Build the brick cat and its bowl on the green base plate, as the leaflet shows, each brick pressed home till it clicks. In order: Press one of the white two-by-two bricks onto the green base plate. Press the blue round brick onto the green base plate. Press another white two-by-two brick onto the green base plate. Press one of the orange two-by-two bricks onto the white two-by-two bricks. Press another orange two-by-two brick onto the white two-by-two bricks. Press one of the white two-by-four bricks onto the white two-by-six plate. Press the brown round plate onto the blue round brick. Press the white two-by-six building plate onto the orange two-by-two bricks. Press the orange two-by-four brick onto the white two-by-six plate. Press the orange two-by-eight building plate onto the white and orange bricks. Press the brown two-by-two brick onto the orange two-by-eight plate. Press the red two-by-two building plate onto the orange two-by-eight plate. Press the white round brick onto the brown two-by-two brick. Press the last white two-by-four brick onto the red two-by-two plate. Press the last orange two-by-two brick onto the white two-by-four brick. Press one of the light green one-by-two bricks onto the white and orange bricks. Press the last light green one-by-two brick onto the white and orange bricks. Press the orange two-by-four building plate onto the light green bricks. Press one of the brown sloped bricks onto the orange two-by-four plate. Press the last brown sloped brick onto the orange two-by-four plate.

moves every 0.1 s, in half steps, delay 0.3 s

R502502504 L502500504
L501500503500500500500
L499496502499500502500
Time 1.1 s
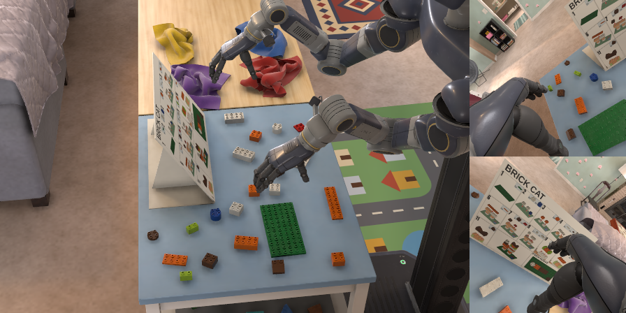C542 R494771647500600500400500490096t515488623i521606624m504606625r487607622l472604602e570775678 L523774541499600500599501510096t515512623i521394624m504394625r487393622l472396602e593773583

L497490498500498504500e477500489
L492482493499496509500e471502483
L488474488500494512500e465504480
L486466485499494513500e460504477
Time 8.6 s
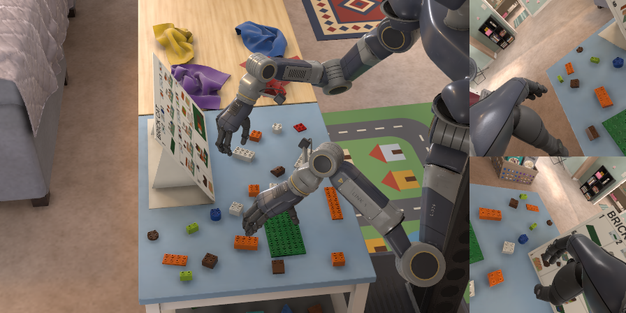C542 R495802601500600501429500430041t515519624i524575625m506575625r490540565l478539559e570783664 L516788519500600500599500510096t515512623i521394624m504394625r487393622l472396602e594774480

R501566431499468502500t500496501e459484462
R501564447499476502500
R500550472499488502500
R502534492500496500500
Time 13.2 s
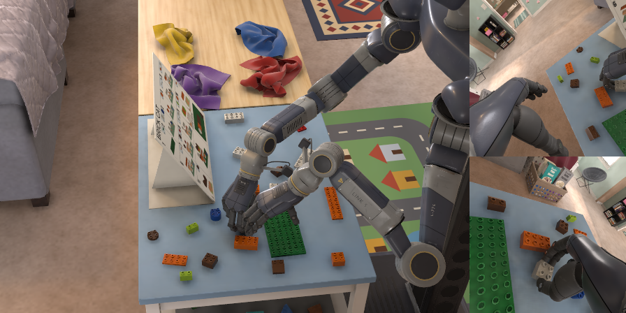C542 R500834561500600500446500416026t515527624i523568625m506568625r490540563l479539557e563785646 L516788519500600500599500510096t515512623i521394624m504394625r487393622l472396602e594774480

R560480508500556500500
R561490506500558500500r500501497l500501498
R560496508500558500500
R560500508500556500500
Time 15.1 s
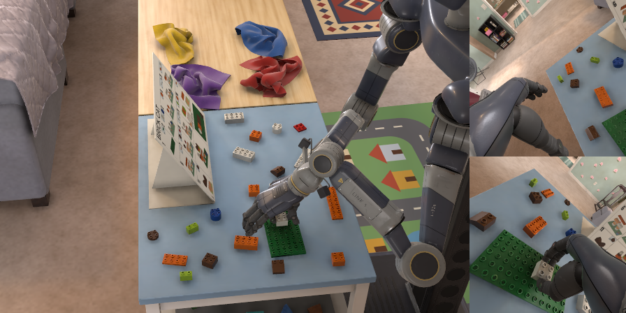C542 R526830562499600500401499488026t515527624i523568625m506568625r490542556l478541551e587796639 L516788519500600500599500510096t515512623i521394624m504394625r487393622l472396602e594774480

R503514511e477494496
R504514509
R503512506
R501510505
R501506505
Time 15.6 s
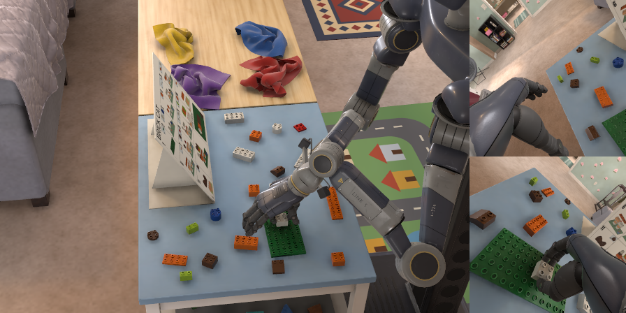C542 R526831563499600500401499488026t515527624i523568625m506568625r490542556l478541551e588797640 L516788519500600500599500510096t515512623i521394624m504394625r487393622l472396602e594774480

hold
hold
hold
hold
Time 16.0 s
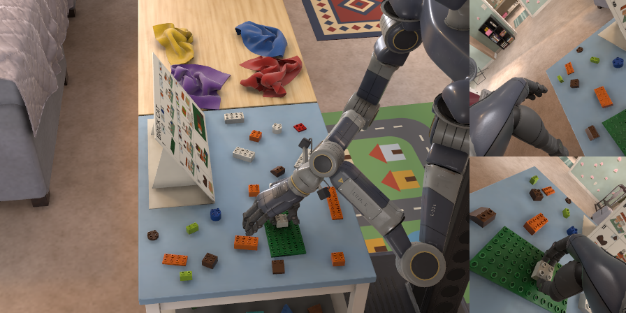C542 R526832563499600500401499488026t515527624i523567625m506568625r490542556l478541551e588797640 L516788519500600500599500510096t515512623i521394624m504394625r487393622l472396602e594774480

R501510505
R501514505
R503518506501498498500
R503522506
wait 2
R503510506
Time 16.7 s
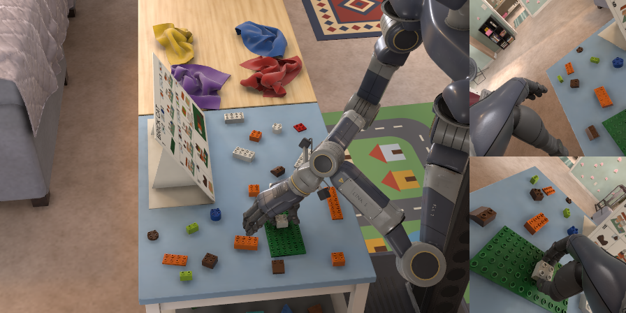C542 R526833563499600500401499487026t515526624i523567625m506567625r490542556l478541551e588797640 L516788519500600500599500510096t515512623i521394624m504394625r487393622l472396602e594774480

R503504506
R501502505
R503500506
R503500506
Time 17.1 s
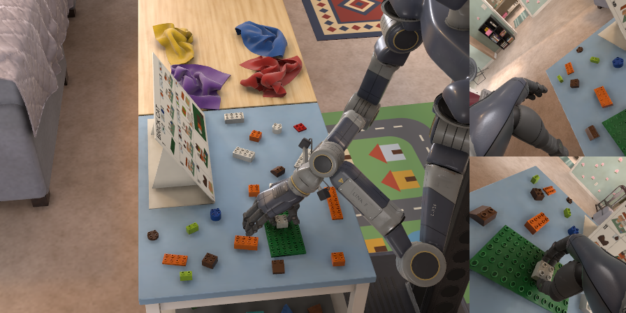C542 R526833563499600500401499487026t515526624i523567625m506567625r490542556l478541551e588797640 L516788519500600501599500510096t515512623i521394624m504394625r487393622l472396602e594774480

hold
hold
hold
R501506505
R501508505
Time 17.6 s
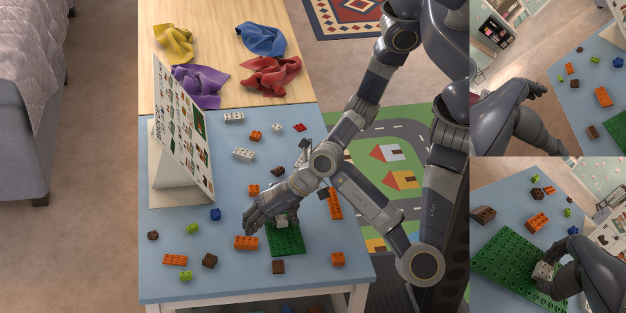C542 R526833563500600501401500487026t515526624i523567625m506567625r490542556l478541551e588797640 L516788519500600500599500510096t515512623i521394624m504394625r487393622l472396602e594774480

R501508505
hold
hold
hold
Lr500502500
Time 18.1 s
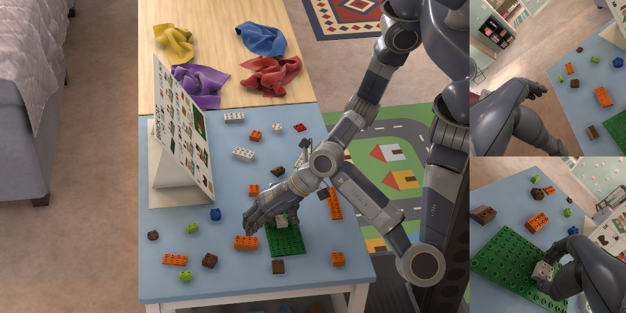C542 R526833563499600500401499487026t515526624i523567625m506567625r490542556l478541551e588797640 L516788519500600500599500510096t515512623i521394624m504394625r487393622l472396602e594774480

Li501500500m501500500r500520501l501508504
Li502500500r501552487l503537506
Li502500500m502500500r502562458l507561486
Lr502542447l506554460
Lr502515460l505527455
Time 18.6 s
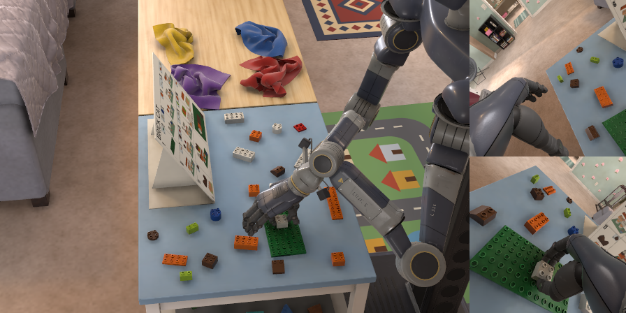C542 R526833563499600500401499487026t515526624i523567625m506567625r490542556l478541551e588797640 L516788519500600500599500510096t515512623i522394624m504394625r487406623l472401605e594774480

Lr501502486l501504473
Lr500500498l500500491
Rt501521493i499490497m500490496 L499502506t500496501i501507501m500504500r500500497l500500495
Rt500507498i500496499m500497499 L491504520t500488501i501515501m500512500
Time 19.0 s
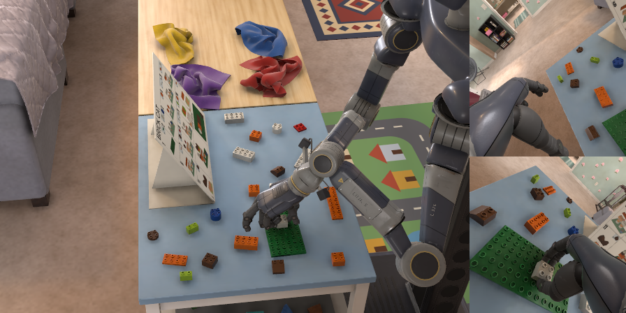C542 R526833563499600500401499487026t515526624i523567625m506567625r490542556l478541551e588797640 L516788519500600500599500510096t515512623i523394624m506394625r490460569l479462567e594774480

R503506506t500499500i500501500m500501500 L479508536498498499500t500489501i500514501m500512500
R503504506t500498500i500502500m500502500 L465522556498496499500t500487500i500511500m500512500
R504502505t500497500i500503500m500503500 L453540572500494500500t500488500i500511500m500512500
R504500505t500496500i500504500m500504500 L449550579500494500500t500487500i500511500m500512500e464506530
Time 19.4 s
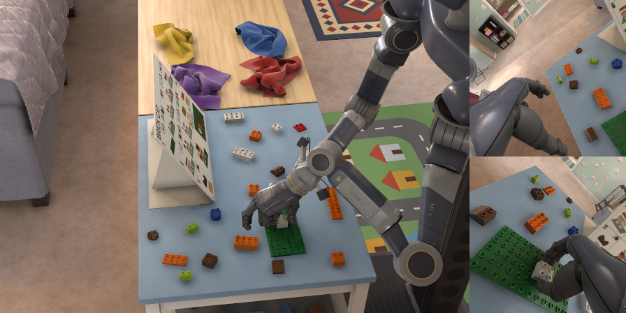C542 R526833563499600500401499487027t515525624i523567625m506568625r490542556l478541551e588797640 L515789521500600500599500511086t515504624i524406626m506402625r490460566l479461560e593774480

R501492505t500493500i500507500m500507500r500500503l500500503 L450550577500494500500t500487500i500511500m500512500e465502533
R501474505t500495500i500505500m500505500r500499504l500499503 L450550577499494502500t500495500i500505500m500505500e466502538
R502454513r500498507l501498506 L450550577499494502500t500497500i500503500m500505500e467502541
R503442539r500500504l500499504 L450550577500494500500t500497500i500501500m500504500e466500543
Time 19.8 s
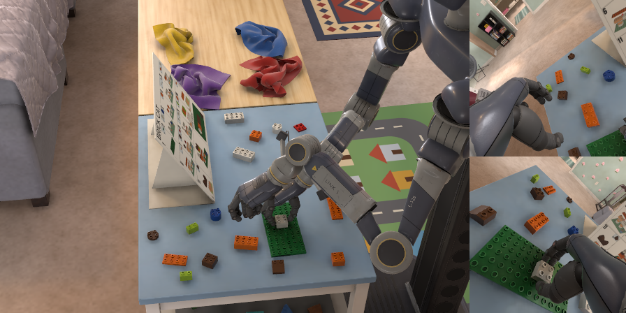C542 R526833563500600501401500487035t515521624i523572625m506572625r490542556l478541551e588797640 L504798536501600500599499515057t515490624i524419626m506416625r490460566l479461560e580774488

R501440570r500500504l500500503 L448550576502494501500t500498500i500503500m500502500e467498545
R503456594498502499500r500500502l500500502 L450552577501494503500t500488499i499507499m500506499r500499498l500499498e467496548
R502478608r500500502 L451554576499494502500t500497500i500502500m500502500r500499500l500499500e470494552
R500490611r500500502 L454556566t500501500i500498500m501500500e478494550
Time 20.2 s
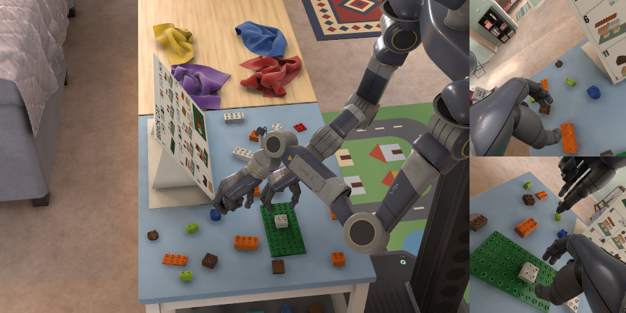C542 R526821569499600500401499487043t515517624i523576625m506576625r490541563l478540557e588797640 L493808553501600500598499519046t515484624i524424626m506423625r490460566l479461560e568773500

R500492611l501500501 L463556555501496503500m500498500r500500501e487496541
R500494611502502501500r500499501 L478548534t500503500
R500494611 L490536513
R500492611501500498500l500499501 L496522502
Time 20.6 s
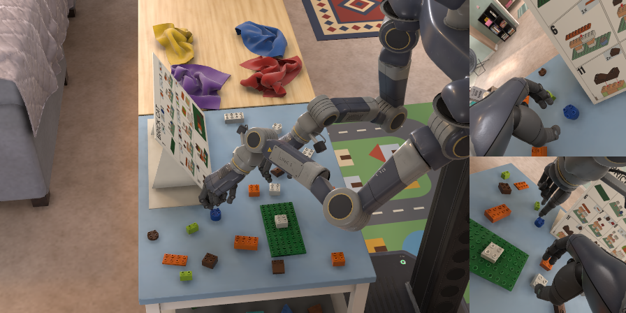C542 R525815592500600499401500488043t515517624i523576625m506576625r490541565l478540558e608799639 L483821568501600499597499523040t515480624i524426625m506425625r490459566l478460559e559770516

R498492610501500498500
R499494606
R499496597
R502498573500502500500
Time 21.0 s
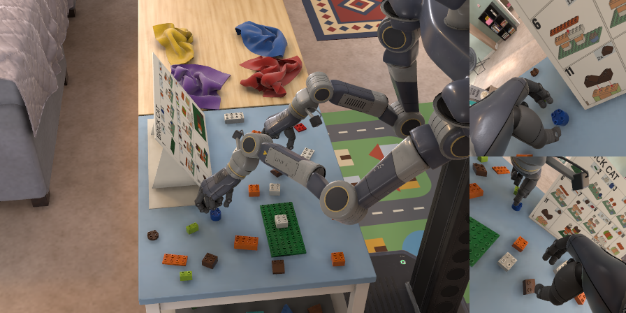C542 R525813615500600500401500489043t515517624i523576625m506576625r490540566l479539559e619797630 L480827571500600500597500524043t515482624i524424625m506424625r490459566l478460560e558770521

R502500548
R502500524
hold
hold
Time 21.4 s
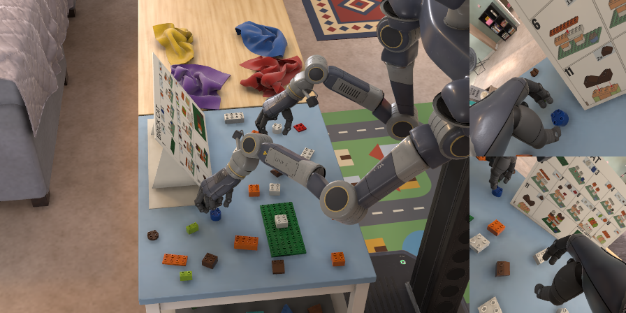C542 R525811634500600499401500490043t515517624i523576625m506576625r490540566l479539560e616798629 L480827571500600500597500524043t515482624i524424625m506424625r490459566l478460560e558771521

hold
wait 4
L498518503
L498534503
L500538504
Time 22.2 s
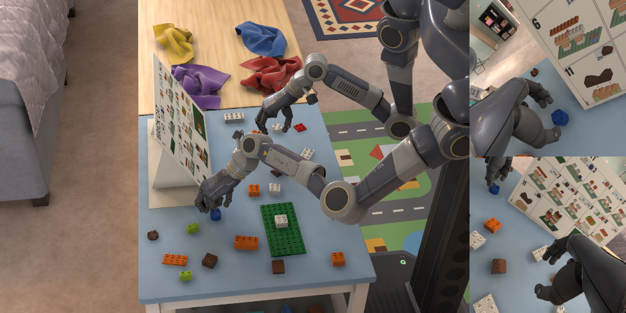C542 R525811635500600500400500490043t515517624i523576625m506576625r490540566l479539560e616798629 L480827571500600500597500524043t515482624i524424625m506424625r490459566l478460560e558771521

L501532503
L499518502
hold
hold
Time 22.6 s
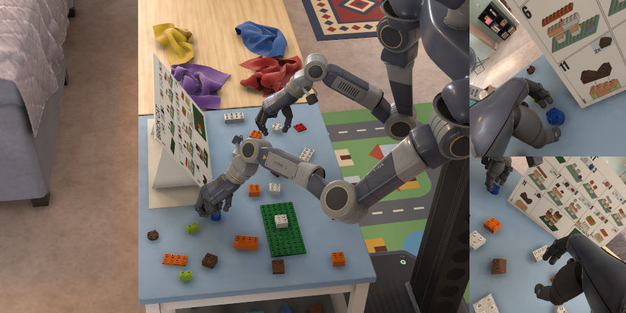C542 R525811635500600500400500490043t515517624i523576625m506576625r490540566l479539560e616798629 L480832571500600500597500524043t515482624i524424625m506424625r490459566l478460560e559772523

hold
Lt500495500i500505500m500504500
hold
Lt500495500i500505500m500504500
Lt500496500i500505500m500504500
Lt500496500i500505500m500504500
